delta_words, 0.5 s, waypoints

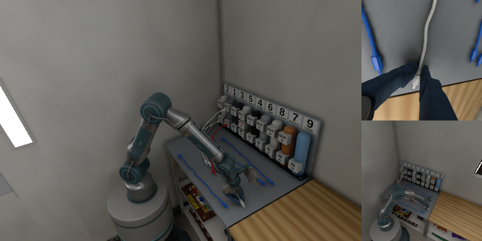R 183 844 698, 29 96 6, 94 -30 18, 12. Base. Camera 867, -6 48 88, 99 13 0

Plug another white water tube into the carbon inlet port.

R right 117 up 10 near 33 ccw 1 close 2 B499501500
